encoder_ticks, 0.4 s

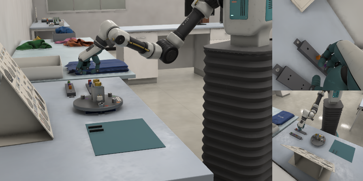R joints 30 24 86 -1 -84 17, 543 -470 85, -12 -18 -98, 89 -46 -2, 9, tips 17 30 106, 18 65 107, 6 43 74, -10 40 66, -22 39 59. Torso joints 327. Base. Camera 1465 806 407, -67 -70 -25, -72 69 -2
2395,2327,3022,2041,1090,2245,9,17,30,106,18,65,107,6,43,74,-10,40,66,-22,39,59,327,0,0,2048

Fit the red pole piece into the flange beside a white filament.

2313,2407,3000,2014,1121,2319,9,17,30,106,18,65,107,6,43,74,-10,40,66,-21,39,59,327,0,0,2048
